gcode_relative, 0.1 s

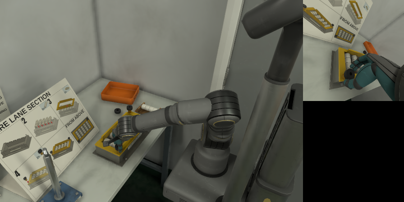R 401 149 856, 1 0 -100, 77 -64 0, 35, tips 13 15 104, 20 63 106, 6 63 105. Base. Camera -45 705 1582, 39 -72 -58, -87 -49 3

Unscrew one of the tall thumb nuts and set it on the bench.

G91 G1 X0.0 Y0.0 Z0.0 A0.0 B0.0 C-11.2 S35.3
